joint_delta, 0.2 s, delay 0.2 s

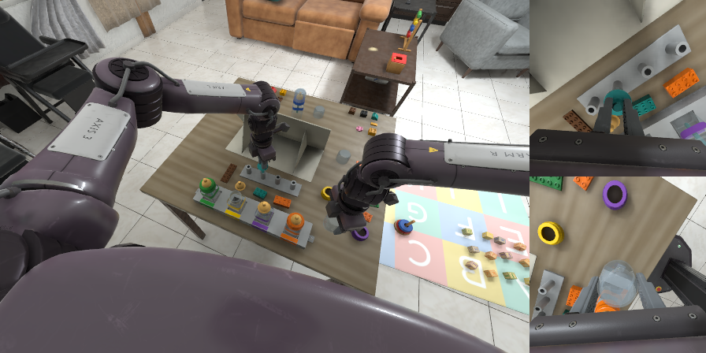R joints 100 37 -116 122 -68 -5 61, 366 -130 162, 0 0 -100, -93 -36 0, 53. L joints 89 21 -114 72 -66 6 -88, 552 134 107, 0 0 -100, -76 -64 0, 15. Torso joints 778. Base. Head 14 57. Camera 124 17 715, 52 13 -84, 25 -97 0

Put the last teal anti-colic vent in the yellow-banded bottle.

R499500500501500499501497 L596551507614450533548497 B500500500
